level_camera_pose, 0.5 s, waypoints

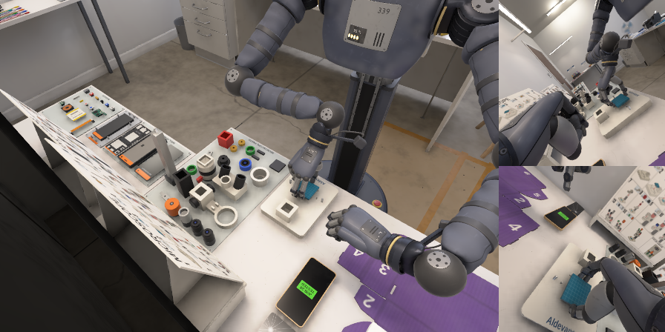R 131 711 529, 0 100 0, -65 0 -76, 50, tips 15 14 124, 23 79 125, 6 79 125, -10 43 56, -22 42 51. L 169 607 337, -33 87 38, 57 50 -65, 0, tips 21 -44 80, 18 -47 124, 6 -44 74, -10 -40 66, -22 -39 60. Base. Camera 754, -4 75 66, 100 5 0
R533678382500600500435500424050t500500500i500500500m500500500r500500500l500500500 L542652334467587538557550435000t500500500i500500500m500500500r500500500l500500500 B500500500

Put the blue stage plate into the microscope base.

R532679382502600501435502424035t501522496i499489498m500488497r500499500 Lt501499501i500499501l500500501
